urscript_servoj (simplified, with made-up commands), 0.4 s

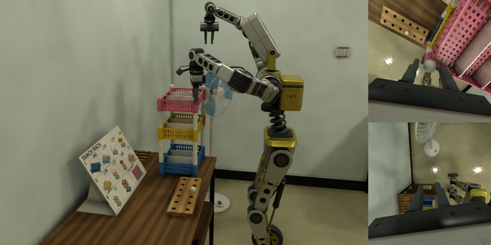R joints 160 28 -139 63 -50 115 -87, 409 -316 642, 4 -20 -98, -98 -19 0, 27. L joints 125 58 -101 102 -69 104 59, 407 282 433, 3 0 -100, 23 -97 0, 48. Torso joints 470. Base. Camera 168 1943 867, 17 -93 -32, -98 -17 -1
right: servoj([2.7986, 0.4824, -2.4254, 1.0910, -0.8728, 2.0138, -1.5226])
right: rq_move(192)
left: servoj([2.1839, 1.0175, -1.7559, 1.7883, -1.2044, 1.8129, 1.0234])
left: rq_move(143)
set_torso([0.470])
set_base([0.000, 0.000, 0.0000])

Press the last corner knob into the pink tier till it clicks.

right: servoj([2.8003, 0.4846, -2.4256, 1.0948, -0.8730, 2.0124, -1.5213])
left: servoj([2.2104, 1.0019, -1.7347, 1.7478, -1.1830, 1.8584, 1.0112])
set_base([0.000, 0.000, 0.0003])
